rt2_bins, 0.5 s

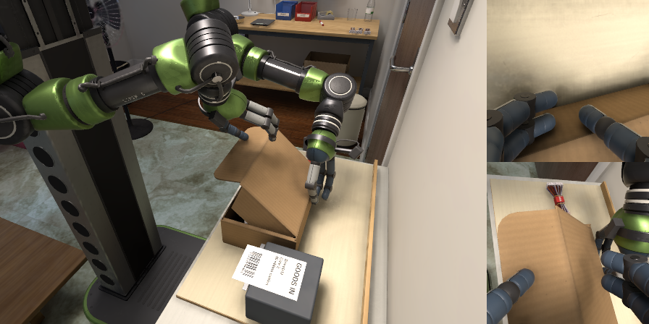R 402 23 995, 44 48 -76, 90 -15 42, 60, tips 0 -39 146, 12 38 147, -12 38 146. L 551 31 854, 10 -31 -95, -25 -93 28, 20, tips 0 19 145, 12 -18 147, -12 -18 146. Base. Camera 584 -501 1333, -30 74 -60, 93 37 -2

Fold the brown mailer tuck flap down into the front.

0 132 125 115 129 137 126 133 128 128 128 128 128 128 128 128 128 128 128 128 128 128 128 214 128 129 129 128 128 128 128 128 128 128 128 128
